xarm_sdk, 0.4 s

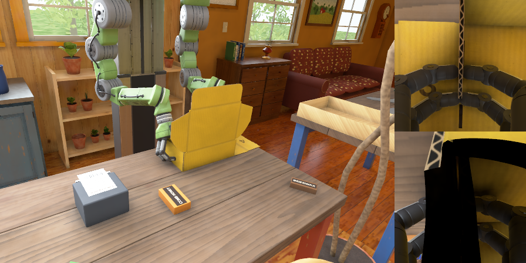R 456 -128 12, 53 -1 -85, 3 100 1, 4, tips 19 -12 130, 18 8 130, -18 8 129, -18 -12 130. L 452 114 11, 34 -1 -94, -4 -100 0, 1, tips 19 8 130, 18 -9 130, -18 -7 130, -18 7 130. Base. Camera 1185 -612 538, -71 57 -41, 60 80 7
right.set_servo_cartesian([455.8, -127.9, 12.4, 179.4, 31.8, 178.2])
right.set_gripper_position(28)
right.move_thumb(18.9, -11.9, 130.0)
right.move_index(18.4, 8.2, 129.8)
right.move_middle(-18.4, 8.2, 129.5)
right.move_ring(-18.4, -12.4, 129.7)
left.set_servo_cartesian([451.8, 114.1, 11.0, -179.9, -19.9, -2.1])
left.set_gripper_position(9)
left.move_thumb(19.1, 8.1, 129.7)
left.move_index(18.4, -9.2, 130.4)
left.move_middle(-18.4, -6.8, 129.7)
left.move_ring(-18.4, 7.1, 130.0)
base.move(0.0, 0.0, 0.0)

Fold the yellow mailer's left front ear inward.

right.set_servo_cartesian([455.5, -129.7, -1.2, 180.2, 34.9, 177.9])
right.set_gripper_position(0)
right.move_thumb(18.7, 6.0, 116.8)
right.move_index(18.4, -17.2, 108.6)
right.move_middle(-18.4, -17.0, 107.5)
right.move_ring(-18.4, 15.2, 108.7)
left.set_servo_cartesian([439.9, 114.8, 65.4, -179.5, -19.7, -4.2])
left.set_gripper_position(120)
left.move_thumb(19.0, 16.4, 130.3)
left.move_index(18.4, -17.3, 130.4)
left.move_middle(-18.4, -15.5, 130.4)
left.move_ring(-18.4, 15.8, 130.7)
base.move(-0.2, 0.1, 0.0)
